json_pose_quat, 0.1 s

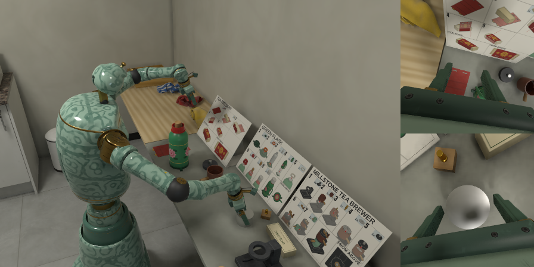R 599 -441 808, 36 -14 -92, -36 -93 0, 99. L 612 272 1073, 37 2 -93, 6 -100 0, 58. Base. Camera -28 -1382 1908, 33 79 -51, 92 -38 1
{"right": {"position": [0.599, -0.441, 0.808], "rotation": [0.034, 0.964, -0.179, 0.195], "gripper": 0.099}, "left": {"position": [0.612, 0.272, 1.073], "rotation": [0.006, -0.982, -0.028, -0.187], "gripper": 0.058}, "base": [0.000, 0.000, 0.000]}

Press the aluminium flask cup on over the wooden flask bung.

{"right": {"position": [0.598, -0.441, 0.802], "rotation": [0.039, 0.964, -0.178, 0.194]}}
